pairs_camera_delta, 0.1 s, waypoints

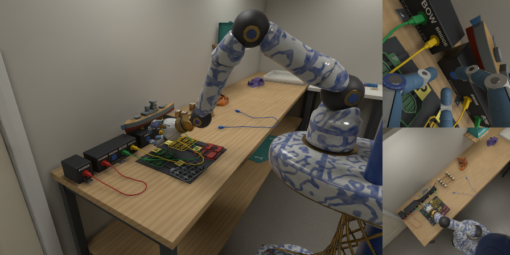R -154 38 988, -75 29 59, 20 -75 62, 30, tips 0 -23 146, 20 11 146, -20 11 146. Base. Camera 514, 0 -91 -41

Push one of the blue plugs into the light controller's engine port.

position x=+53 y=-27 z=+24 rotation rx=-1.1 ry=-4.9 rz=-3.0 grip=+1 index index_x=+1 index_y=+0 index_z=+1 middle middle_x=-1 middle_y=+0 middle_z=+0 | base forward=+0 left=-1 turn_left=+0.0
